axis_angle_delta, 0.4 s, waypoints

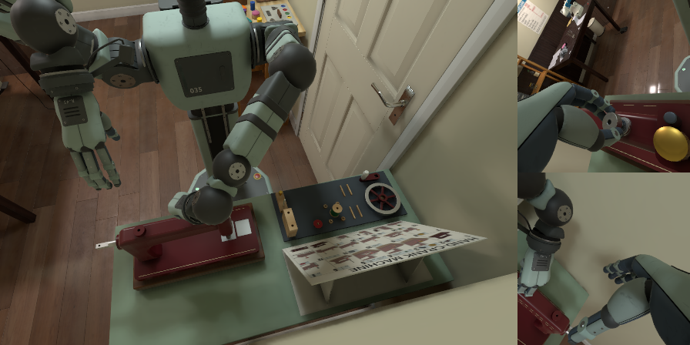R 437 -186 478, 0 0 -100, 100 0 0, 81, tips 13 -10 103, 18 89 104, 3 90 105, -11 90 102. L 465 -103 252, 0 0 -100, 66 75 0, 18, tips 13 -23 104, 21 -54 105, 5 -54 105, -8 -34 48. Base. Camera 750 -7 849, -52 13 -85, 24 97 0

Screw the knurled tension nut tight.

right position: 0.0 0.0 0.0; rotation: -0.31 0.93 0.18 0.1
left position: 0.1 -0.1 0.0; rotation: 0.00 0.01 -1.00 14.8; gripper: 0.3; thumb: -0.1 -1.2 -0.3; index: -0.1 0.6 -0.2; middle: 0.0 0.6 -0.2; ring: -0.1 -0.2 -0.1
base: 0.0 0.0 0.0
